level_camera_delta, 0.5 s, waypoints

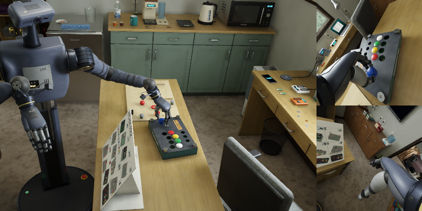R -400 778 884, 0 100 0, 63 0 -77, 96, tips 15 -12 123, 21 106 124, 4 106 125, -13 107 122, -28 104 102. L 91 1024 1395, 0 100 0, -88 0 48, 27, tips 14 -24 124, 24 -66 125, 6 -66 125, -10 -42 56, -22 -42 51. Base. Camera 1130, 4 55 83, 100 -7 0

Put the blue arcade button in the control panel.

R500501500t500500500 L519510437500529500485t502483495i498510497m500509497r501500501l501501501 B500500501
